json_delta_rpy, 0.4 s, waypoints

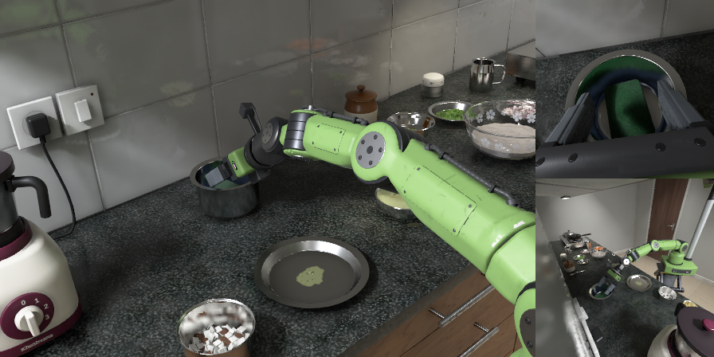R 497 -580 945, 60 -54 -59, -67 -74 0, 82. Camera 252 458 1508, 14 -86 -48, -99 -12 -7

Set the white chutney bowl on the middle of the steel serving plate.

{"arm": {"position": {"x": -16.0, "y": 11.4, "z": 39.1}, "rotation": {"roll": 0.1, "pitch": 0.2, "yaw": 0.1}, "grip": 0.45}}
